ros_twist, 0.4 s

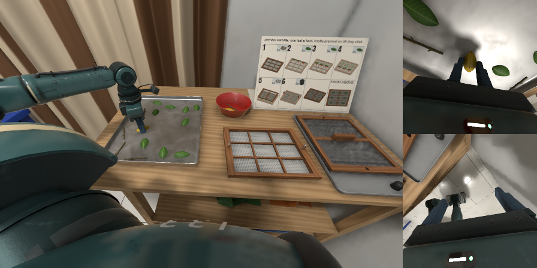R 418 -360 129, 0 0 -100, 0 -100 0, 110. L 355 478 16, 0 0 -100, -57 -82 0, 29. Base. Head 32 44. Camera 98 43 410, 61 38 -69, 53 -85 0

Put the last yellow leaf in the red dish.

right_twist: {linear: {x: 0.000, y: 0.000, z: 0.000}, angular: {x: 0.00, y: 0.00, z: 0.00}}
right_gripper: {position: 0.110}
left_twist: {linear: {x: -0.001, y: -0.001, z: 0.016}, angular: {x: 0.00, y: 0.00, z: 0.00}}
left_gripper: {position: 0.028}
cmd_vel: {linear: {x: 0.000, y: 0.000}, angular: {z: 0.000}}
head: {pan: 0.00, tilt: 0.00}
